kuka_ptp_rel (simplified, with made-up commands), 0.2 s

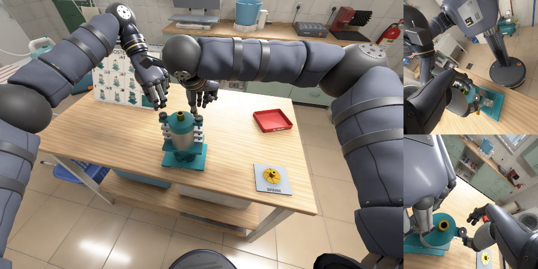R joints 103 19 -88 104 68 -106 107, 525 -43 272, 0 0 -100, 88 -47 0, 34, tips 16 23 124, 23 71 125, 6 71 125, -10 40 66, -21 39 59. L joints 94 17 -74 53 121 -114 -95, 552 95 288, -1 0 -100, 81 59 -1, 33, tips 16 -23 124, 23 -71 125, 6 -72 125, -10 -40 66, -21 -39 59. Torso joints 756. Base. Head -6 48. Camera 129 -9 586, 67 -7 -74, -11 -99 0

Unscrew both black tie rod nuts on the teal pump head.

R: PTP_REL {A1 -0.04, A2 0.12, A3 0.01, A4 0.12, A5 -0.03, A6 0.02, A7 0.02}
R: GRIP(35.7)
R: SET_thumb({thumb_x -1.0, thumb_y -3.0, thumb_z 1.1})
R: SET_index({index_x -0.3, index_y 2.8, index_z 0.6})
R: SET_middle({middle_x 1.0, middle_y 1.7, middle_z 0.9})
R: SET_little({little_x 0.0, little_y 0.0, little_z 1.0})
L: PTP_REL {A1 5.12, A2 -5.45, A3 -14.43, A4 -6.88, A5 7.96, A6 -1.57, A7 -15.04}
L: GRIP(36.2)
L: SET_thumb({thumb_x -1.0, thumb_y 4.0, thumb_z 1.1})
L: SET_index({index_x -0.3, index_y -2.8, index_z 0.6})
L: SET_middle({middle_x 0.0, middle_y -2.5, middle_z 0.6})
L: SET_little({little_x 0.0, little_y 0.0, little_z 1.0})
